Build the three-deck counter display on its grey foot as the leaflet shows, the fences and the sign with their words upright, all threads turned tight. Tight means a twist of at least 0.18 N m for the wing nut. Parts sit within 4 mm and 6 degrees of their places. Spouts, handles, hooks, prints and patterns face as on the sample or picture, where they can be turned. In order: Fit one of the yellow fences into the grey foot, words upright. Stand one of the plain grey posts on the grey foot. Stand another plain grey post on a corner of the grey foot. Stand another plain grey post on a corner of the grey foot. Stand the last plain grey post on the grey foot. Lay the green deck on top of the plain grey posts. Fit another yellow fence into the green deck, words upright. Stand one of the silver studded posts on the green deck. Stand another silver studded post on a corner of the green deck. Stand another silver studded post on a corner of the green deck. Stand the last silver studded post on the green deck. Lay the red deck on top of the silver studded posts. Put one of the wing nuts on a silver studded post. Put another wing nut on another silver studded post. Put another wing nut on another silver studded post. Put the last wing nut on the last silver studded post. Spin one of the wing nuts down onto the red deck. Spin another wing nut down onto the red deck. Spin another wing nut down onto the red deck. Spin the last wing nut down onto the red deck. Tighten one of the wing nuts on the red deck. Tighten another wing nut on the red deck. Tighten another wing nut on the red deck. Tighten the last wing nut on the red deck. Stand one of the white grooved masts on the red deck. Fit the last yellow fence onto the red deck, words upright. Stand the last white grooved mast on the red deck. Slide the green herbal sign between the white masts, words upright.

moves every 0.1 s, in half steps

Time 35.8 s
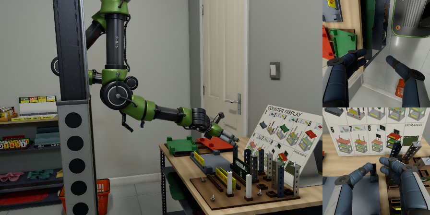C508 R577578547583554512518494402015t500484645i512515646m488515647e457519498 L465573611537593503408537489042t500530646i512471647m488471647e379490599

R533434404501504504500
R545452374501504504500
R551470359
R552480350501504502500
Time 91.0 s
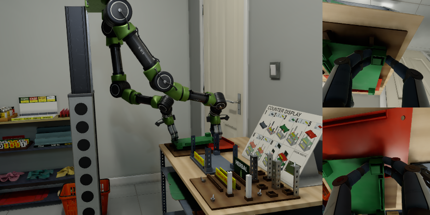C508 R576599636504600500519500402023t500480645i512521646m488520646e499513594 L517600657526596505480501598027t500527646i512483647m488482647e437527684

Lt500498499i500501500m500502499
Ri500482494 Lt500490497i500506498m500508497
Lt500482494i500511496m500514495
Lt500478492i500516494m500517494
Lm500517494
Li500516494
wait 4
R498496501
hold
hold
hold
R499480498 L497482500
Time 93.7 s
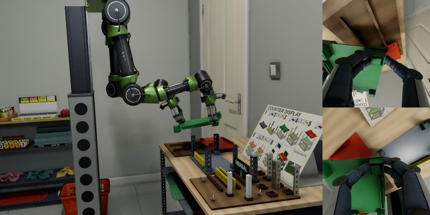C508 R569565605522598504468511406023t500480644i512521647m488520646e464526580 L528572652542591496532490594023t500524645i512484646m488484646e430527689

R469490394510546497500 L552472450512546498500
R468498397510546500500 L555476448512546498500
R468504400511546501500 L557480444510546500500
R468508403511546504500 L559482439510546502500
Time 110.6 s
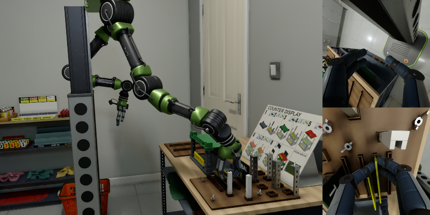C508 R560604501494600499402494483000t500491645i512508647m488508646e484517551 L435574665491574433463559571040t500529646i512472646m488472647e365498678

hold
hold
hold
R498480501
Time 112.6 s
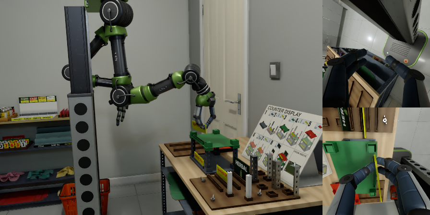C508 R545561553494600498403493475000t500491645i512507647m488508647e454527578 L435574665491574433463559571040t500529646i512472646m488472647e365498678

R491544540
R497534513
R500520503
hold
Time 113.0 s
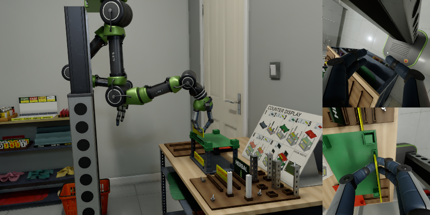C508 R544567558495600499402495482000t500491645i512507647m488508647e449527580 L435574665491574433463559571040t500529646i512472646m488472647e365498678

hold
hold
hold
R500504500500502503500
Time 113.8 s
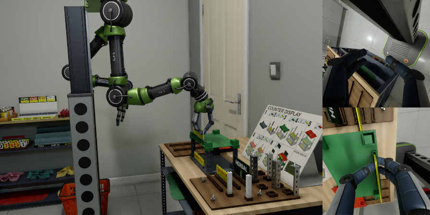C508 R545569558492600499402492484000t500491645i512507647m488508647e450527579 L435574665491574433463559571040t500529646i512472646m488472647e365498678

R500512497
R500512500t500508497i500492497m500492497
R500512500
R498514501
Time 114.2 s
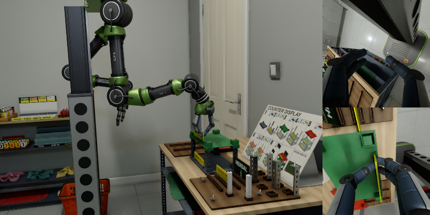C508 R545572558490600499402490485000t500491645i512507647m488508647e451527579 L435574665491574433463559571040t500529646i512472646m488472647e365498678

R498514501
R498514501
R500514500
R500510500
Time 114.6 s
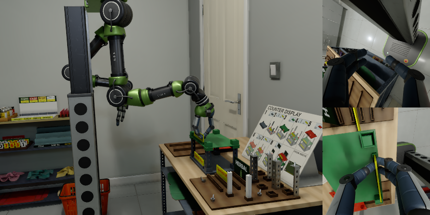C508 R545574558490600499402490485000t500491645i512507647m488508647e450527579 L435574665491574433463559571040t500529646i512472646m488472647e365498678

R499506498
hold
hold
hold
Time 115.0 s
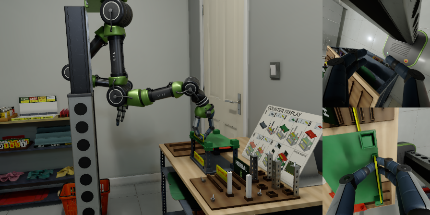C508 R545575558491600499402491485000t500491645i512507647m488508647e450527579 L435574665491574433463559571040t500529646i512472646m488472647e365498678

hold
hold
R500502500
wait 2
Rt500506498i500495498m500494498
Rt500502499i500498499m500498499
Rt500499500i500501500m500501500
Rt500498500i500502500m500502500
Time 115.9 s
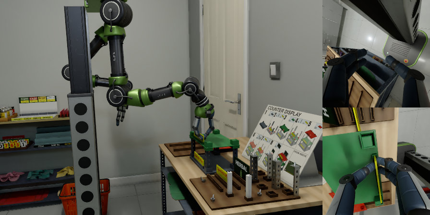C508 R545575558491600499402491485001t500490645i512508647m488509647e450527579 L435574665491574433463559571040t500529646i512472646m488472647e365498678

Rt500496500i500503500m500504500 L500500500
Rt500495500i500505500m500505500
Rt500495500i500506500m500505500
R498500501
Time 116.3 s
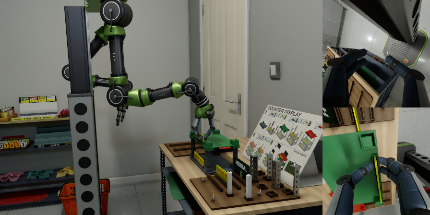C508 R545575558490600499402490485010t500486645i512512647m488513647e450527579 L435574665491574433463559571040t500529646i512472646m488472647e365498678

hold
hold
R500496500
R500480500
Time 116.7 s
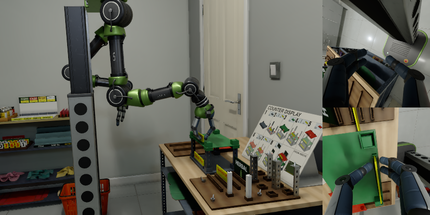C508 R545575558490600499402490485014t500484645i512515647m488515647e450527579 L435574665491574433463559571040t500529646i512472646m488472647e365498678

R501458502
R503436507500494497500
R510430522497480493500t500495500i500505500m500505500
R527454553492452483500t500492500i500508500m500508500
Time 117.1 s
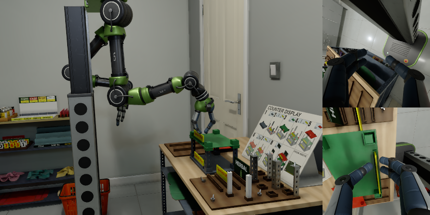C508 R545567559492600499402492482016t500483645i512516647m488516647e451527579 L435574665491574433463559571040t500529646i512472646m488472647e365498678

R544488583487426474500
R552520602485414469500
R552536602484416467500
R539536584486432473500
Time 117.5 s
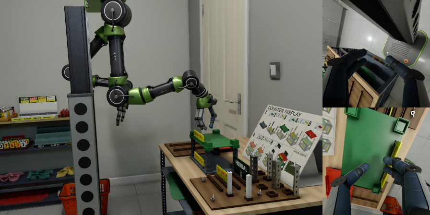C508 R554567574510599490419503441030t500476645i512523647m488523647e449527579 L435574665491574433463559571040t500529646i512472646m488472647e365498678

R529530561490452478500
R515518534494474487500
R507508515
hold
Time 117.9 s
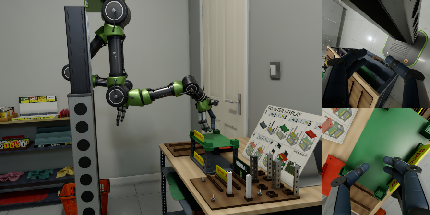C508 R558571581522597488434506425030t500476645i512523647m488523647e448527579 L435574665491574433463559571040t500529646i512472646m488472647e365498678

hold
hold
B500498500
B500491500
B500482500
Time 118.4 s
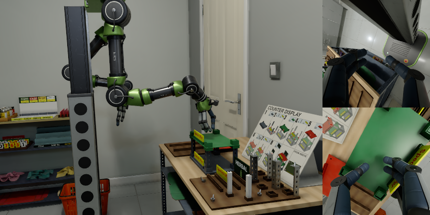C508 R558571581522597488434506425030t500476645i512523647m488523647e448527578 L435574664491574433463560571040t500529646i512472646m488472647e365498677

B500473500
B500465500
B500457500
B500450500
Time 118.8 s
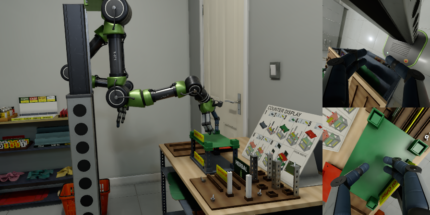C508 R561571567522597488434506425030t500476645i512523647m488523647e451527564 L438574651491574433463560571040t500529646i512472646m488472647e368498664

B500445500
B500440499
B500436499
B500433500
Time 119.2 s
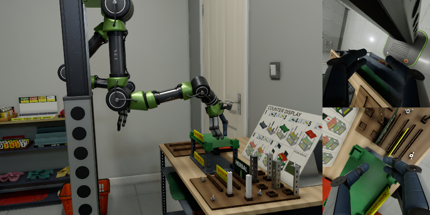C508 R565571543522597488434506425030t500476645i512523647m488523647e455527540 L442574626490574433463560571040t500529646i512472646m488472647e372498639

B500432500
B500432500
B500433500
B500435500
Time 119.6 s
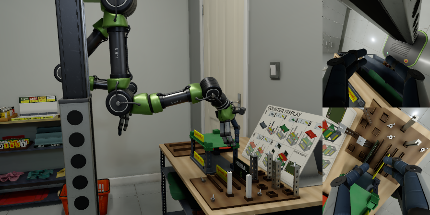C508 R570571514522597489434507425030t500476645i512523647m488523647e460527512 L447574598491574433463559571040t500529646i512472646m488472647e377498611

B500438499
B500443499
B500449500
B500455500
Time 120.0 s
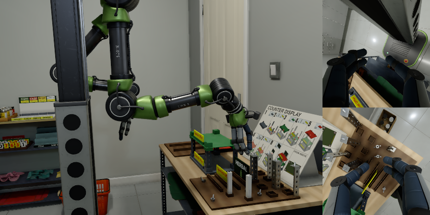C508 R574571489522597489434507425030t500476645i512523647m488523647e465527488 L452574573490574434463559572040t500529646i512472646m488472647e382498587

B500462500
B500470500
B500479500
B500488500
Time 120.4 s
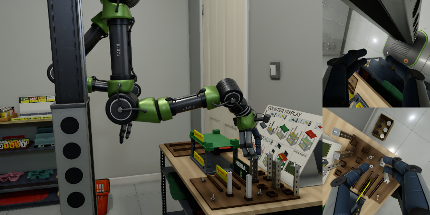C508 R577571476522597489434507425030t500476645i512523647m488523647e467527475 L454574560490574434463559572040t500529646i512472646m488472647e384498573

hold
hold
hold
hold
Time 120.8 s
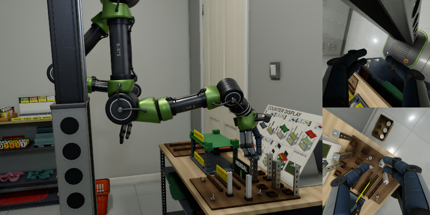C508 R577571476522597488434506425030t500476645i512523647m488523647e467527474 L454574560490574433463559571040t500529646i512472646m488472647e384498573

hold
hold
R510496512499488493500
R520492535497474484500
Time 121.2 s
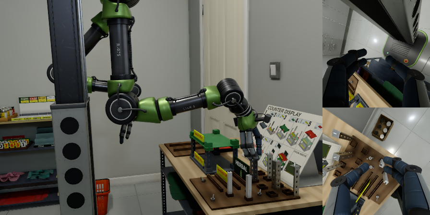C508 R577571476523597489435507425030t500476645i512523647m488523647e467527474 L454574560490574433463559571040t500529646i512472646m488472647e384498573

R538486567492454471500
R554482593489440458500
R566476611483430444500
R574476620481426435500
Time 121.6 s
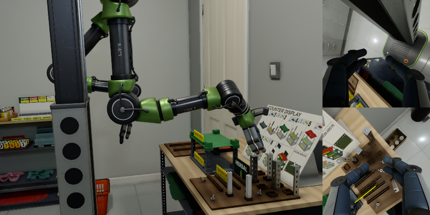C508 R586568490546589493463512408030t500476645i512523647m488523647e468527474 L454574560490574433463559571040t500529646i512472646m488472647e384498573

R575478625480426431500
R572488624479432429500
R560512606482446440500
R545538582485460453500
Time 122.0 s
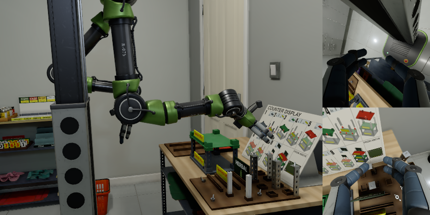C508 R599565511576564508506506400030t500476645i512523647m488523647e473527474 L454574560490574433463559571040t500529646i512472646m488472647e384498573

R526554548492476471500
R510554522
R502536506
hold
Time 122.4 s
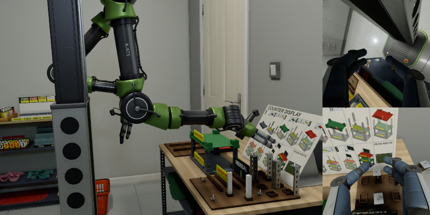C508 R603574517582555514517500401030t500476645i512523647m488523647e477527475 L454574560490574433463559571040t500529646i512472646m488472647e384498573

R499504498
hold
hold
R498510501
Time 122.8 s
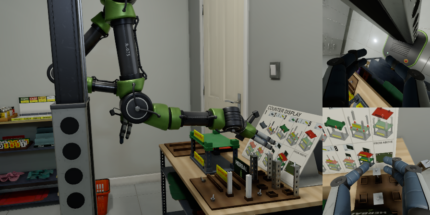C508 R603574517582555514517501401030t500476645i512523647m488523647e477527475 L454574560490574433463559571040t500529646i512472646m488472647e384498573

R497522503
R495540504
R497552503
R498558501
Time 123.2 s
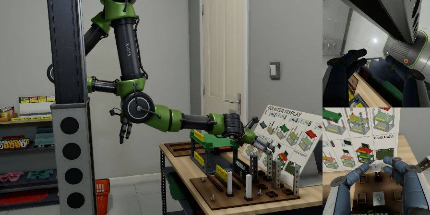C508 R602581517582555514517501401030t500476645i512523647m488523647e478527475 L454574560490574433463559571040t500529646i512472646m488472647e384498573

R500556500t500504500i500495500m500495500
R500548500t500505500i500494500m500494500
R499542498i500494500
R497536500t500505500i500494500m500494500
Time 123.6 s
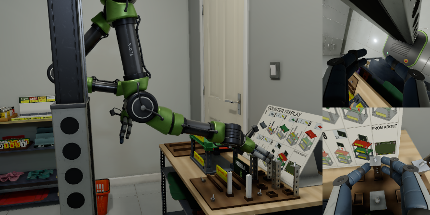C508 R602589517582555514517501401020t500480645i512518647m488518647e481527476 L454574560490574433463559571040t500529646i512472646m488472647e384498573

R499528498t500505500i500494500m500494500
R499518496t500505500i500494499m500494499
R501508492t500505500i500494499m500494499
R502502490t500505500i500494500m500494500
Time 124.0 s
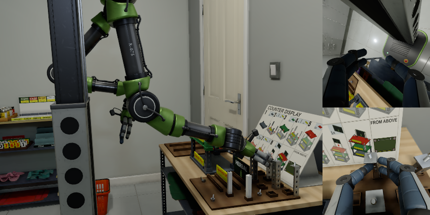C508 R603593516582555514517501401008t500486645i512511647m488511646e482526476 L454574560490574433463559571040t500529646i512472646m488472647e384498573

R504500489t500499500i500495500
R502500490t500498500i500495500m500495500
R501500492t500501500i500499500m500499500
Rt500507498i500496498m500497498
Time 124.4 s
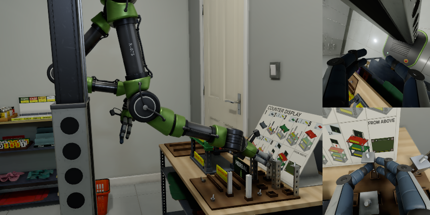C508 R603593515582555514517501401004t500487645i512507647m488507647e483526476 L454574560490574433463559571040t500529646i512472646m488472647e384498573

Rt500512496i500493497m500494497
Rt500513495i500491496m500491496
Rt500511495i500491496
hold
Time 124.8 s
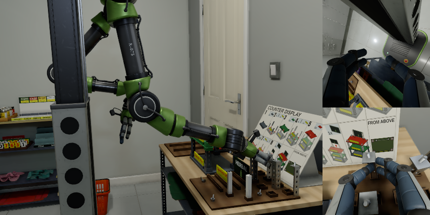C508 R603593515582555514517501401000t500491644i512507646m488506646e483526476 L454574560490574433463559571040t500529646i512472646m488472647e384498573

Ri500490495
hold
hold
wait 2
R500496500
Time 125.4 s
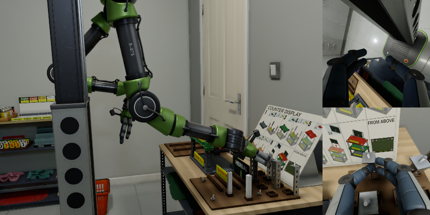C508 R603593515582555514517501401000t500491644i512506646m488506646e483526476 L454574560490574433463559571040t500529646i512472646m488472647e384498573

hold
hold
R497498500
hold
hold
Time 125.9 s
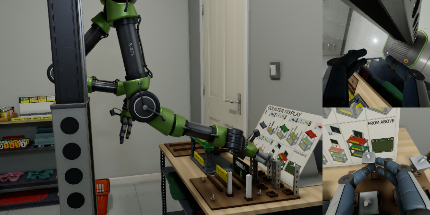C508 R603592515582555514517501401000t500491644i512506646m488506646e483526476 L454574560490574433463559571040t500529646i512472646m488472647e384498573

R500480500
R498458501
R493430508
R485412520
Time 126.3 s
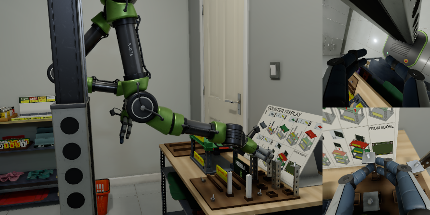C508 R603587515582555514517501401000t500491644i512506646m488506646e480527475 L454574560490574433463559571040t500529646i512472646m488472647e384498573

R470396542497500500500
R453386563
R437384581
R431386589
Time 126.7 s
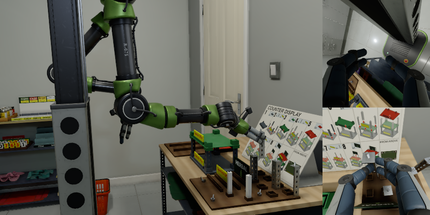C508 R596569524582555514517499401000t500491644i512506646m488506646e472527474 L454574560490574433463559571040t500529646i512472646m488472647e384498573

R424392594
R423400596502498499500
R422428594
R428460583
